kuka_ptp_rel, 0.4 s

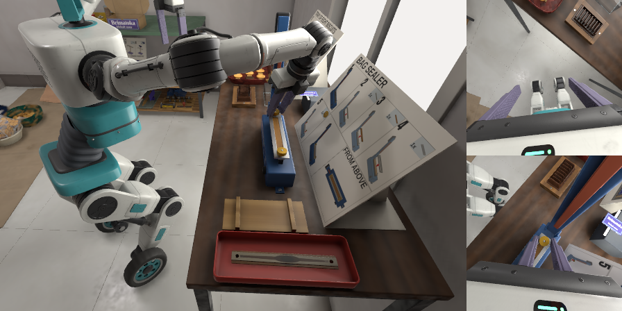R joints -24 113 18 79 -45 82 -80, 445 -459 102, 10 38 -92, 96 -27 -1, 33. L joints 127 13 -92 90 -54 97 -102, 373 6 210, 0 0 -100, 0 -100 0, 128. Torso joints 214. Base. Camera -115 -870 504, 51 55 -66, 74 -67 1

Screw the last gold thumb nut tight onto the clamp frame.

R: PTP_REL {A1 -20.75, A2 12.78, A3 10.49, A4 -18.87, A5 4.57, A6 15.65, A7 -45.17}
L: PTP_REL {A1 0.05, A2 0.01, A3 0.03, A4 0.07, A5 0.03, A6 0.00, A7 0.06}
